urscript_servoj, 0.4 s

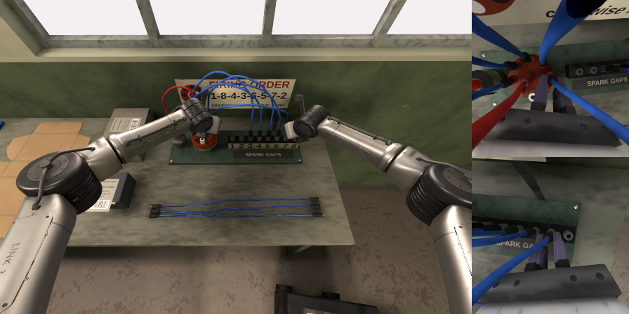R joints 76 31 -94 68 68 -50 30, 712 -208 109, 47 12 -88, 26 -96 1, 14. L joints 77 20 -91 67 61 -57 41, 710 91 139, 47 -12 -87, -25 -97 0, 14. Torso joints 394. Base. Head 0 58. Camera 229 0 709, 53 0 -85, 0 -100 0
servoj([1.3237, 0.5384, -1.6369, 1.1866, 1.1819, -0.8651, 0.5266]) # right
rq_move(217) # right
servoj([1.3396, 0.3468, -1.5833, 1.1780, 1.0731, -0.9935, 0.7133]) # left
rq_move(217) # left
set_torso([0.394])
set_base([0.000, 0.000, 0.0000])
set_head([-0.0013, 1.0110])

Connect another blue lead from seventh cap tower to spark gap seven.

servoj([1.2951, 0.5295, -1.6368, 1.1645, 1.1669, -0.8401, 0.5245]) # right
rq_move(255) # right
servoj([1.3111, 0.3408, -1.5870, 1.1619, 1.0524, -0.9694, 0.7159]) # left
rq_move(255) # left
set_base([0.000, 0.000, 0.0001])
